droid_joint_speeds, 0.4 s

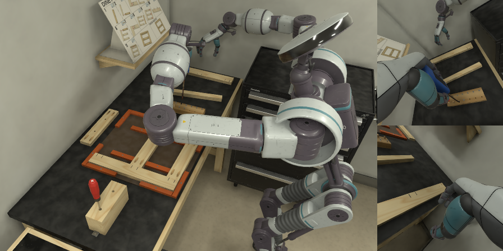R joints 109 82 -92 73 124 -50 -53, 702 -703 99, 6 2 -100, 87 49 7, 69, tips 21 13 153, 30 103 154, 6 103 154. L joints 113 17 -70 99 83 -74 7, 657 -195 296, 2 4 -100, -28 96 4, 35, tips 26 -31 154, 29 -88 155, 6 -85 154. Torso joints 443. Base. Camera 151 1097 1154, 26 -70 -66, -93 -37 3

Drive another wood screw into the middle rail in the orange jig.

[0.00, 0.00, 0.00, 0.00, -0.01, 0.00, 0.01, 0.42, 0.000, 0.000, 0.000, 0.000, 0.000, 0.000, 0.000, 0.000, 0.000, -0.05, 0.01, 0.04, 0.00, 0.06, 0.06, -0.06, 0.83, 0.000, 0.000, 0.000, 0.000, 0.000, 0.000, 0.000, 0.000, 0.000, 0.000, 0.000, 0.000, 0.000]
